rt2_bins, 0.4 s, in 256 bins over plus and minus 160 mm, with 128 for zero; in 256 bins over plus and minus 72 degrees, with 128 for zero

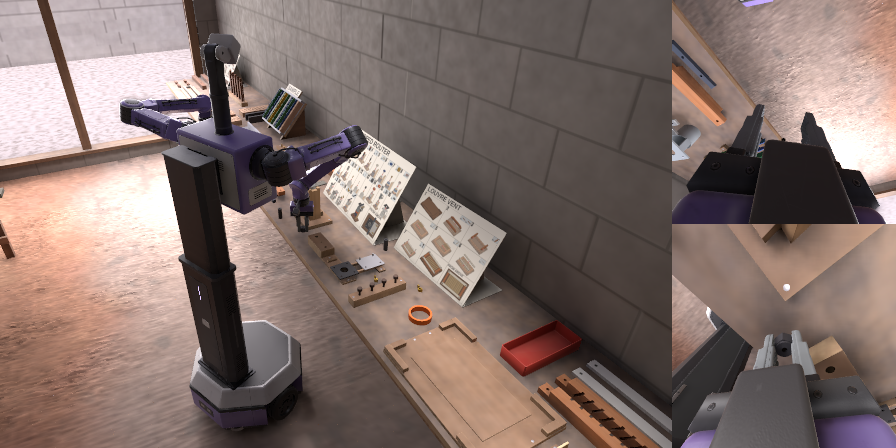R 304 -115 45, 0 0 -100, 64 -77 0, 22. L 330 501 252, 0 0 -100, -43 90 0, 52. Base. Camera -938 -1329 1131, 66 54 -52, 63 -77 -1

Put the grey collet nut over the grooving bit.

0 143 137 200 128 128 124 255 128 128 128 128 128 128 114 128 128 128
